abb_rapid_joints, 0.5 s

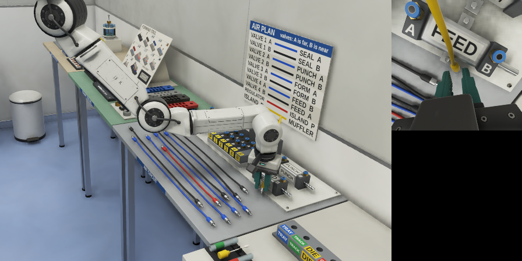R joints 58 37 -17 59 20 -88 -57, 708 -476 890, 19 5 -98, 24 -97 0, 20. Torso joints 606. Base. Camera -377 -982 1615, 73 53 -42, 61 -79 5
MoveAbsJ [58.1,37.1,-17.4,58.5,20.0,-88.2,-56.7], vmax, fine, tool0;
g_MoveTo 20.2;
Set_torso [606.3];
Set_base [0.0,0.0,0.0];

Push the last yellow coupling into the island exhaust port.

MoveAbsJ [57.2,37.8,-17.8,56.1,19.9,-86.4,-56.2], vmax, fine, tool0;
Set_base [0.1,-0.1,0.0];
